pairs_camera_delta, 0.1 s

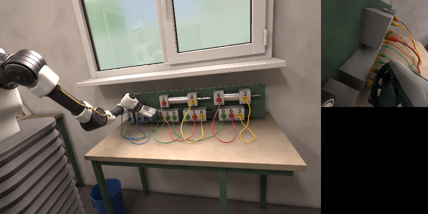R -39 93 1219, 28 78 57, 94 -10 -32, 0, tips 17 35 105, 19 57 107, 7 45 63, -10 43 55, -22 42 50. Base. Camera 478, -14 -95 -29

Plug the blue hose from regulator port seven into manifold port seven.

position x=+0 y=-8 z=+10 rotation rx=+1.1 ry=+3.8 rz=+0.7 grip=-1 thumb thumb_x=+6 thumb_y=+25 thumb_z=-17 index index_x=+7 index_y=-25 index_z=-22 middle middle_x=+0 middle_y=+0 middle_z=+0 ring ring_x=+0 ring_y=+0 ring_z=+0 little little_x=+0 little_y=+0 little_z=+0 | base forward=+0 left=+0 turn_left=+0.0
